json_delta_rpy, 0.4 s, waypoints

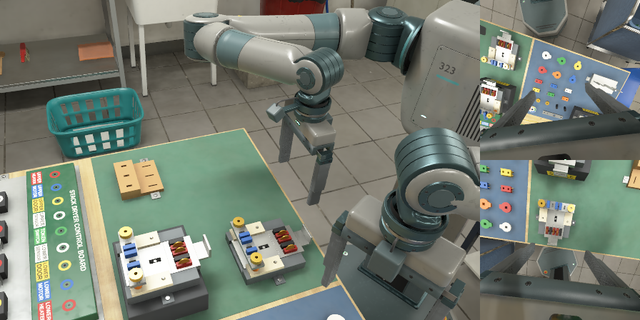R 448 -189 196, 0 1 -100, -45 -89 -1, 128. L 682 93 294, 0 0 -100, 0 100 0, 128. Base. Camera 1069 154 845, -58 -48 -66, -67 74 5

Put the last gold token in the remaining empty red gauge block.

{"right": {"position": {"x": -0.9, "y": -0.4, "z": 1.3}, "rotation": {"roll": -0.4, "pitch": 0.2, "yaw": 0.0}}, "left": {"position": {"x": -0.1, "y": -0.2, "z": 0.2}}, "base": {"forward": 0.1, "left": 0.0, "turn_left": 0.0}}
